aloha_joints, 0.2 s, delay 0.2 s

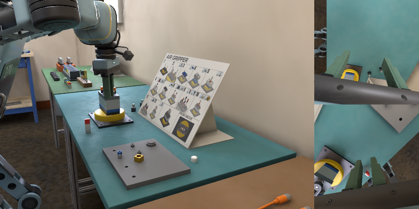R joints 133 42 -109 117 100 -78 99, 438 -175 161, 1 0 -100, -46 -89 -1, 18. L joints 127 65 -77 106 -77 111 -36, 442 362 304, 0 -1 -100, 99 17 0, 68. Torso joints 434. Base. Camera 359 -1083 381, 25 93 -28, 96 -27 -1
[2.209, 1.130, -1.348, 1.852, -1.346, 1.943, -0.621, 0.62, 2.318, 0.729, -1.907, 2.035, 1.740, -1.359, 1.731, 0.16, 0.434, 0.000, 0.000, 0.000]

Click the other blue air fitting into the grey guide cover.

[2.207, 1.130, -1.350, 1.852, -1.347, 1.942, -0.622, 0.62, 2.313, 0.981, -1.972, 2.056, 1.668, -1.375, 1.490, 0.16, 0.434, 0.000, 0.000, 0.000]
